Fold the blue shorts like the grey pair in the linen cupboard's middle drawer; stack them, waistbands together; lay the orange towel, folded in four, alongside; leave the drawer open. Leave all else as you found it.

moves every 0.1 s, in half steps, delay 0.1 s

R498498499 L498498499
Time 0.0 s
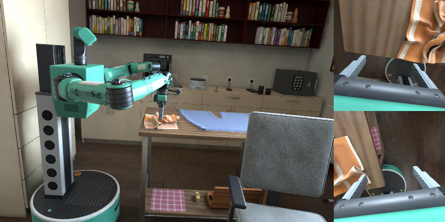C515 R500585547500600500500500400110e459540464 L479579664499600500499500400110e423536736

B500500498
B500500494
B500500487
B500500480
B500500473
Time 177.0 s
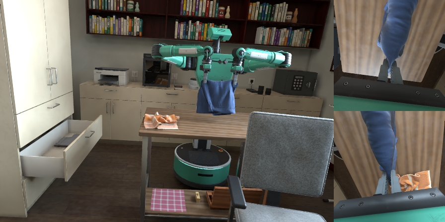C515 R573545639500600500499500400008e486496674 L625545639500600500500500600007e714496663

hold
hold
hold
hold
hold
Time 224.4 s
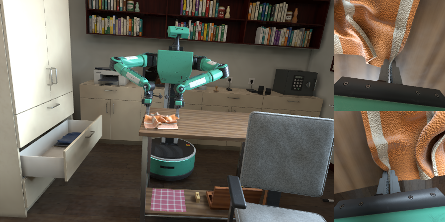C515 R474614644500600494499494400005e402525696 L529614644500600495501505600005e610524677

L502502501500500500504
hold
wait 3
R498486503 L503484502
R497464505 L507462504
R497440508498500499500 L509438508497498501500
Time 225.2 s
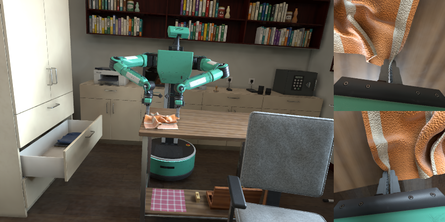C515 R473612644500600494500494400005e401524697 L530612644500600494501506600005e610524677

R499424512496498499500e484460509 L510422514496498499500
R501418513494492501500e495472504 L511418519494494498500e520452506
R503420509493488500500e486464510 L512420522494490498500e517452507
R503424507494488498500e488458511 L512424525493488500500e520454509
R501424506494488498500e488460511 L513424531493486500500e521456512
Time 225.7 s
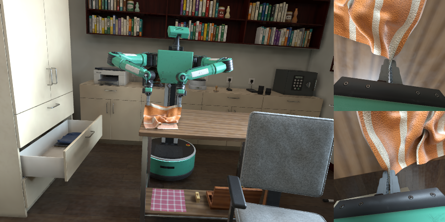C515 R473592646501599489506489401005e396515700 L532592648501599489495511599005e616512679

R504424508493488500500 L514426536493486500500e523460513
R507424507493488500500 L512426539494488498500e518458512
R506424506493486500500 L511426541494488498500e515456513
R504426508493486500500 L508426542494486498500e511456512
R504426508492486497500 L508426542494486498500e508456513
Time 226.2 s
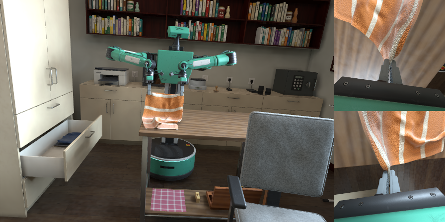C515 R474572647503599483517483403005e393505703 L535572657503598483483518597005e622500683

R507426507492486497500 L505428539494486498500e505454513
R507426507492486497500 L503428538492486497500
R509428508492484497500 L503426538491484496500
R510426507491482496500 L502426540491482496500
R512426508491482496500 L502428540492482494500
